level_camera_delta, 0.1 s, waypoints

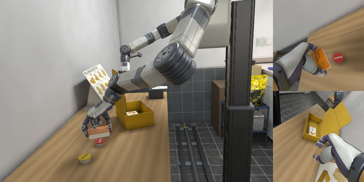R -77 299 1454, 0 100 0, -6 0 -100, 34, tips 15 23 124, 24 72 125, 6 71 125, -10 40 66, -21 39 59. L -189 381 880, -1 100 0, 96 1 28, 82, tips 15 2 125, 24 -96 126, 6 -94 125, -10 -42 56, -22 -42 51. Base. Camera 1275, -2 24 97, 100 7 0

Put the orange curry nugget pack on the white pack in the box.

R501499500500501500501t500500500i500500500m500500500r500500500l500500500 L637479561501553499486t500487502i500506501m500508500r500500500l501501501 B500500500
